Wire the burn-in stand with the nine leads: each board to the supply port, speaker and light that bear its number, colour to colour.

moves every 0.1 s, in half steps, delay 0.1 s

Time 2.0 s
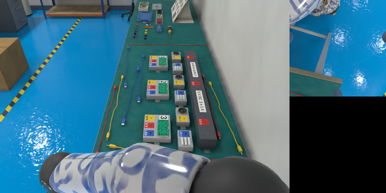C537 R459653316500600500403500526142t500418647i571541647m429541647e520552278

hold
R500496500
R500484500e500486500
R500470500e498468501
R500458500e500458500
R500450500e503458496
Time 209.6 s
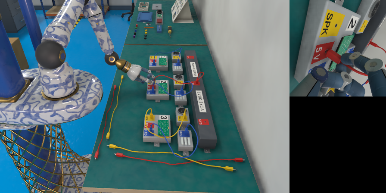C537 R506678519582557495556419482020t500528602i510509646m493511645e425568535

R501516502
hold
hold
R498516501
R496518502
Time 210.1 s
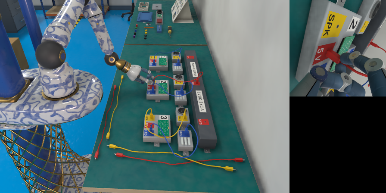C537 R506678519582557495556419482018t500528601i510507646m493509645e425568535

R495522503
R496524502
R499524503
hold
hold
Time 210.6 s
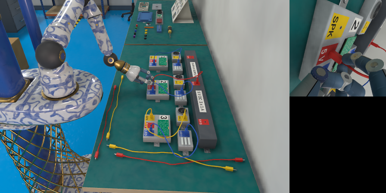C537 R504679519582557495555419482022t500528602i510511647m493513645e424569536

hold
R504510500
R508500498
R506496499
R503494501
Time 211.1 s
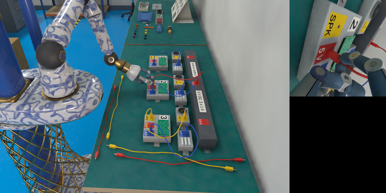C537 R505678519582557495556419482017t500528602i510506646m493508645e425568535

hold
Rt500500501i485495491m515493491
Rt500500499i485496492
hold
Rt500500499i501502498m498501498
Ri510506499m490505499
Rt500500501m490505499
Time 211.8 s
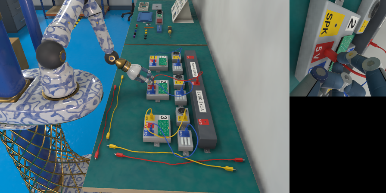C537 R506677519581558495557420482015t500528601i509503645m492505645e425566534

Ri510505498m490505498
Rt500500501i508505501m492505501
Rt500500501i503504502m496503503
hold
Ri499501502m501500502
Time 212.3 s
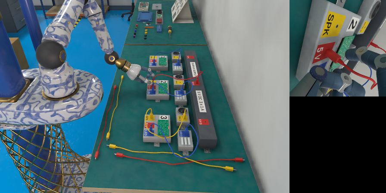C537 R505678519581559495557420482035t500528602i521512645m479512645e425566534

Ri499500501m501499501
hold
Ri499500500
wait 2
R491490500
R478478501
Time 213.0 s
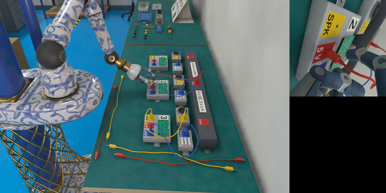C537 R505677519581559495557420482033t500528603i520512646m480511646e425566534

R458458500
R447440496502502499500
R461418479507510501500
R484402457514518502500
R509402440521526501500e484408406
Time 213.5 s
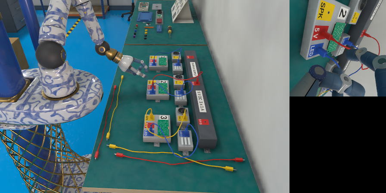C537 R495661516580559494557421477033t500528603i520512646m480511646e415552526

R527408432524530500500e496422402
R540420426526532499500
R547432418528536498500
R549446413529538495500
R550458410531538494500
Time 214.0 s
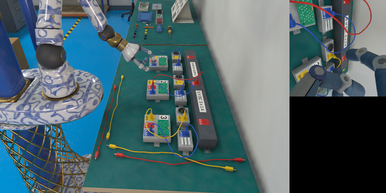C537 R506638493577562485543433439034t500528602i520512646m480511646e416529495

R552470409532540494500
R550476410534540493500
R549484413534540493500
R549488413536542492500
R549492413537542489500
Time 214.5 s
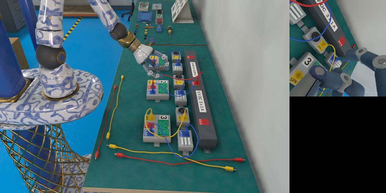C537 R520632468573564477510457410033t500528602i520512646m480511646e425527484

R548496415537542489500
R547500416540542490500
R545502417541540489500
R545504417541540487500
R545506417541542487500
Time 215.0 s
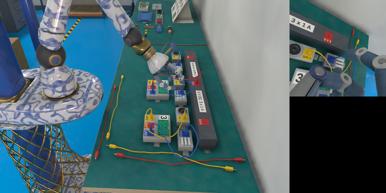C537 R533632445570567474470494405033t500528603i520512646m480511646e438529473

R546510419543542488500
R543516418543540488500
R541522419543540488500
R542526420543540488500
R541534423544540490500
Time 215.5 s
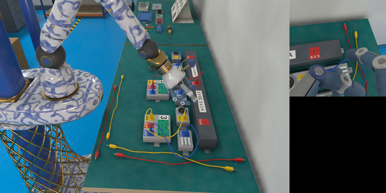C537 R546637424566571475438533429033t500528602i520512646m480511646e450535454

R540542426542538491500
R537552429542538491500
R536564432542538491500
R533574438540538492500
R529584444539536493500
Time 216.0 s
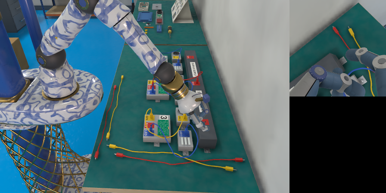C537 R556653405563575481423558474033t500528602i520512646m480511646e460549432

R531590448537534494500
R531594448535532495500
R530590455530528497500
R527580467522520499500
R521560483511510499500
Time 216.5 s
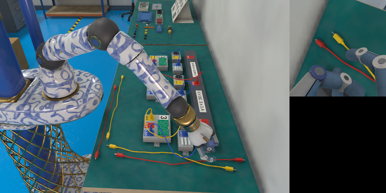C537 R565676392561578487423563514033t500528602i520512646m480511646e470572419

R514538493502504499500
R506518499
hold
hold
hold
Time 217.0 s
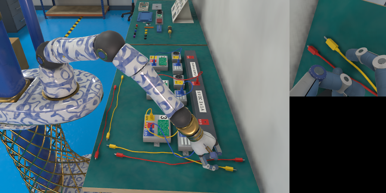C537 R567681391561578487424563516033t500528603i520512646m480511646e472577419

R517506499500502500500
R535510495
R539512493500502500500
R534514493500504500500
R529514495
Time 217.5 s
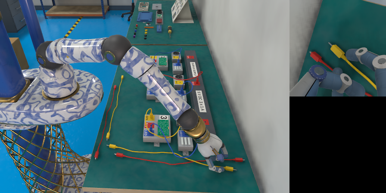C537 R573684390561578486424563517033t500528602i520512646m480511646e476583423

R523516498
R514518498499500498500
R504520498
R500512500
Ri500502502m500502501
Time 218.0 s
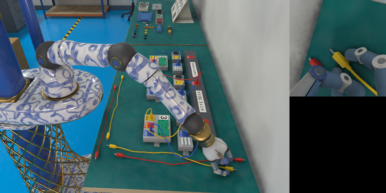C537 R577688389562578486425563518032t500528602i520509645m480509646e480591426

Ri500504503m501505502
Ri501507503m501508503
Ri489498501m511500501
Ri484495496m516495497
Rm518494495
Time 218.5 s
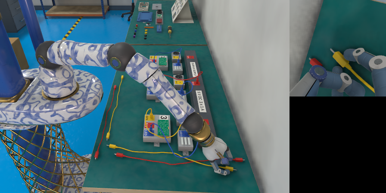C537 R577688390562578486425563518021t500528603i512506647m487507647e480591426

Ri489497496m520493490
Rm522493487
Ri489500496m520494487
Ri487501496m518496489
hold
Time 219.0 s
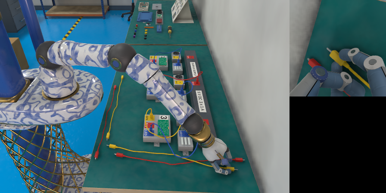C537 R577688390561578486425563518018t500528603i515503647m492503644e480591426

hold
hold
Ri482495490m515493489
Ri481495489m516493488
hold
Ri483498492m517497490
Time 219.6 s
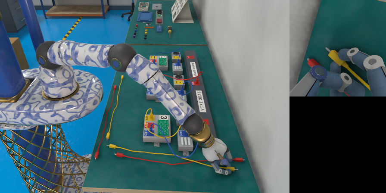C537 R577689389561578486424563518018t500528603i514500645m491499643e480591426

Rt500500499
Rm517499490
Ri483499492
hold
hold
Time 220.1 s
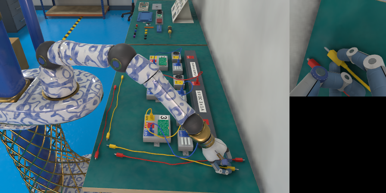C537 R577689390561578486424563518018t500528602i514500645m491499643e480591426

hold
R500486500
R497470499
R491444495
R482420491
R465402483495496504500e470414501
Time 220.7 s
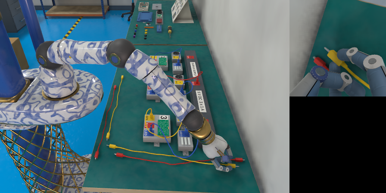C537 R576680389562577486425563518017t500528602i514500645m491499643e478581427

R449394477492490511500
R442392475487484515500
R440396475484480518500
R433402481483476519500
R421410487482474522500
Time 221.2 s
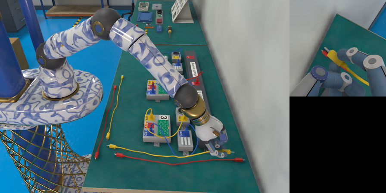C537 R562651383555582484417556501018t500528601i514500645m491499643e466557431

R410420492481474525500
R403430501481472525500
R399444510481468525500
R394454515481466525500
R390464521482464526500
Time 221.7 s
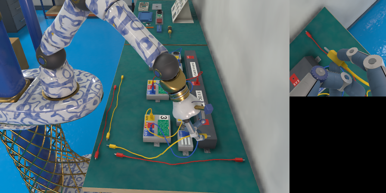C537 R536633383543588481412536468017t500528602i514500645m491499643e450538439

R391470527482464526500
R397478540483462526500
R400482552483460526500
R410488567482460524500
R420492580484458523500
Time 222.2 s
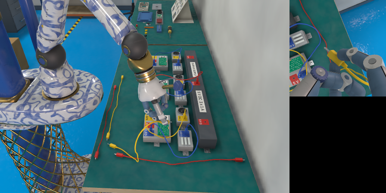C537 R507626393531592477425509435018t500528601i514500645m491499643e430526450

R433498592483458521500
R446502601483458519500
R461506609484456518500
R471510611485456516500
R479512614484456514500
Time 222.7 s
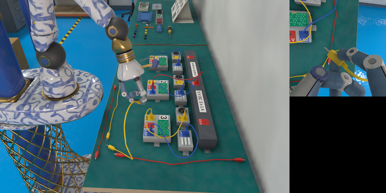C537 R492626419526593473456486411017t500528602i514500645m491499643e411522459

R484514616483458510500
R489518616482458509500
R492518614481456507500
R493520616483458506500
R493524616482460504500
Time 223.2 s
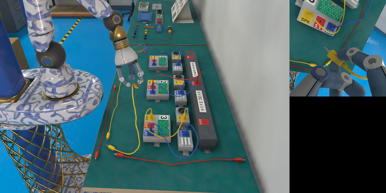C537 R488630450531589467496467406018t500528601i514500645m491499643e408522463

R495526615480460500500
R497528616479462499500
R497530616477464498500
R501534615477464498500
R503536614479466497500e592530558
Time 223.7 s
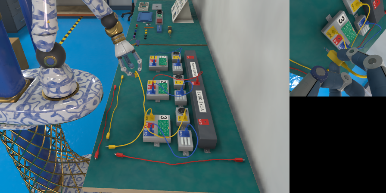C537 R486637479542582462524449417017t500528602i514500645m491499643e419523470

R506540615476470496500e596544572
R509542613475472494500e589558586
R515546612475472494500
R524550608478476495500
R536554600478478495500
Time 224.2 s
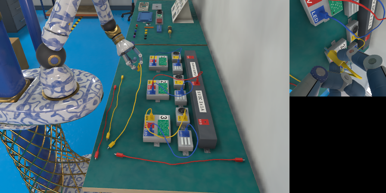C537 R489648510557571458542431441018t500528601i514500645m491499643e443537491

R558558581478480495500
R576560557480482494500
R574566534482486495500
R555568518488488497500
R530554508495492498500
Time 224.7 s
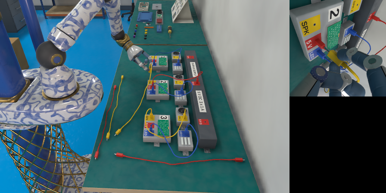C537 R505666530567558454547419465017t500528602i514500645m491499643e457564514

R513536498
R505516496
R501504497500500500500
hold
hold
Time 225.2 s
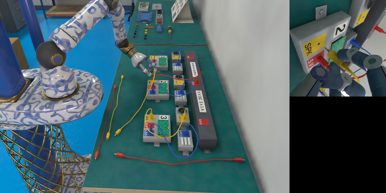C537 R508673531568557455547418468018t500528601i514500645m491499643e458568516

hold
hold
R501498497
hold
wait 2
R498506501498500496500
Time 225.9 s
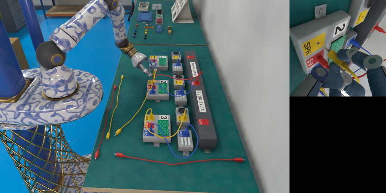C537 R508672531568557455547418468018t500528602i514500645m491499643e458568516

R494514501497500495500
R495516503
R498512501497500499500
R500510500
R500512500
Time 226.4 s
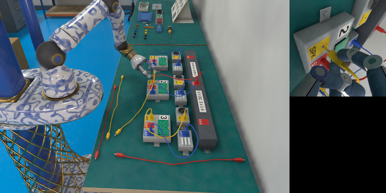C537 R507676531570554453545416469018t500528601i514500645m491499643e458572519

R500516500
R500518500e507514501
R499514498e508512498
R499510498
hold
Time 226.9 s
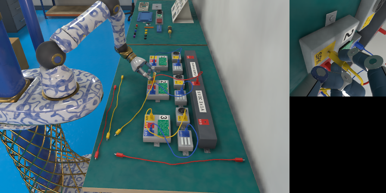C537 R507679531570554453544416469018t500528602i514502646m492502643e459575519

hold
Ri502503499m499502498
Rt500500501i509505499m491505499
Ri510505498m490505499
Ri510505498m490505498
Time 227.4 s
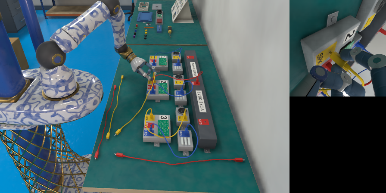C537 R507679531570554453545416469024t500528602i518505645m488505642e459575519

Ri504505501m491506502
Ri499504503m496504504
Rt500500499i496502503m499503505
Ri496501502m502501503
hold
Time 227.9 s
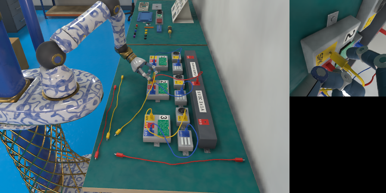C537 R507679531570554453545416469035t500528602i522511647m479512646e459575519

hold
Ri499500500
Rt500500501
R500498500
R500492500503500501500
R499484503504500505500
R499480503505500506500
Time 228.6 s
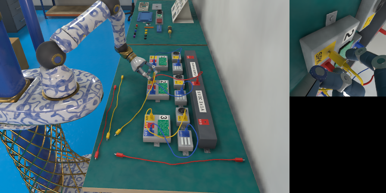C537 R507678531569555454545417468033t500528602i520511647m480511646e459574519

R499482503503500505500
R501488502502500504500
hold
hold
hold
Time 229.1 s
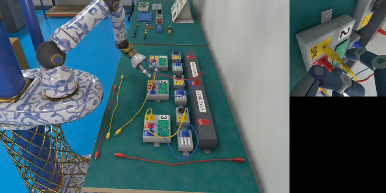C537 R507675532567559455548419467033t500528603i520511647m480512646e459570516

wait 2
Ri487493498m513493499
Ri485492495m515492496
Ri484491495m515491495
Ri488493494m512493494
Ri484492492m516491491
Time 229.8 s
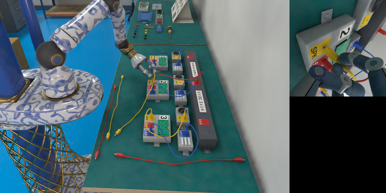C537 R507675532568559455548419467016t500528603i509504644m491505645e459570516

Ri484493491m517492490
hold
Ri485496492m516495491
Rt500500499
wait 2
R499510498
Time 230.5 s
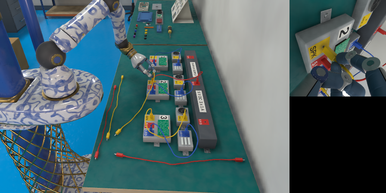C537 R507675532568559455548419467014t500528602i508501644m492502644e459570516

R497516499
R500518500
R502518499
R501520497
R501524497t500500501
